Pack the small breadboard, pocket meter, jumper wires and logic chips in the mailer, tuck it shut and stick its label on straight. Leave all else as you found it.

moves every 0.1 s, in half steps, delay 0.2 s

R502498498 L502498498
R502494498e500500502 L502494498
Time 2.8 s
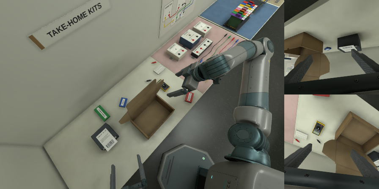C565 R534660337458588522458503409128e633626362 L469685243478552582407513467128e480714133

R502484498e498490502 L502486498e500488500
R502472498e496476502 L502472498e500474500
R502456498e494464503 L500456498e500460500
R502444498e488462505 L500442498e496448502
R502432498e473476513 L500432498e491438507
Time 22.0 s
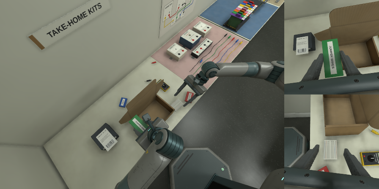C565 R553703331456584469443501582081e667646344 L490665284463585536571501571054e469642197

L510628545e531552507
L504630540e534558503
R500498498 L499628532e536562497
L496620526e539566492
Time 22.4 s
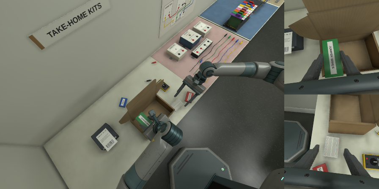C565 R554707332459585466436500576081e666647344 L495686293464586536571500571054e471645200

L498602516
L497580508
L498554504
L500538500
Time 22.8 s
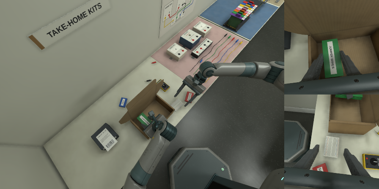C565 R554707332459585466436500577081e666647344 L494707298464586536571500570054e477656199

L500520500
hold
hold
hold
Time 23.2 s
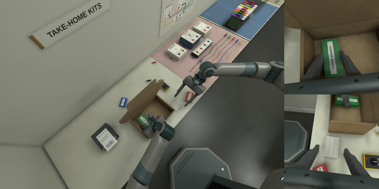C565 R554707332459585466436500577081e666647344 L494716299464586537571500570054e480660198

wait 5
R487524487 L500498498500500500513
R474546478 L502492498
R469558473500498498500 L506462503500506498500
R474546476 L511426507500512498500e477462514
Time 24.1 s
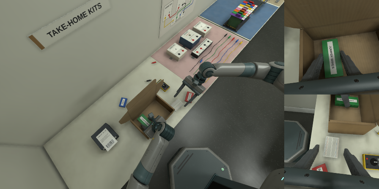C565 R553709331459585466436500577081e665647344 L494716299464586537571500570068e480660198

R487528485500500500500 L513396511500524496500
R495512490500500500470 L515386509499534494500
L510386501499542492500
L501392492499544492493
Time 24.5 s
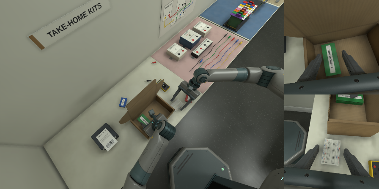C565 R549717328460585466435500576081e660653341 L496704301469586540577499564067e477655200

L489400485501546492500
R500494498 L480408478501546494494e449428447
R500476498500500500496 L469416471503546494500
R500454500 L463422467504546496493
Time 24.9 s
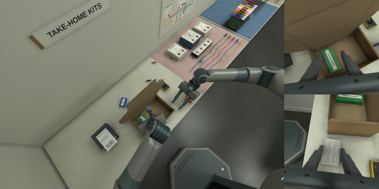C565 R549717328460585466435501576054e660653341 L496686300484587546591495541054e469643196

R500434500 L456430464504546496500
R500430498 L452436462506546497494
R502450498 L448442463506546497500
R500472498 L444448463506546499494
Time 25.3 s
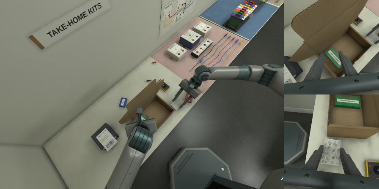C565 R549710328460585466435500576054e660651343 L489673295499587550599492514041e461632184

L442454465506546499500
L440462465506546501497
L439466468506546501500
L437470468506546503500
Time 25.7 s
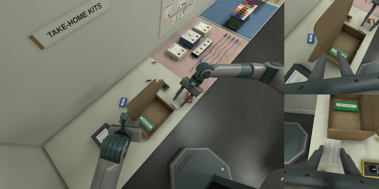C565 R549705328460585466435501576054e660648344 L479664288514585551599492487032e457625173

L435476470506546503500
L435482474506546503500
L434492480507546505500
L437504488507546505500
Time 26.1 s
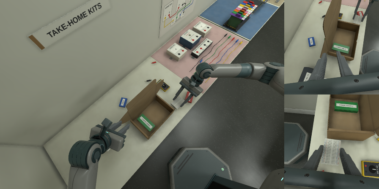C565 R549705328460585466435501576054e660648344 L468659283527583548591494460032e456621168

L446524501505542506500
L461540512505536506500
L484554522503526506500
L504560526503518506500
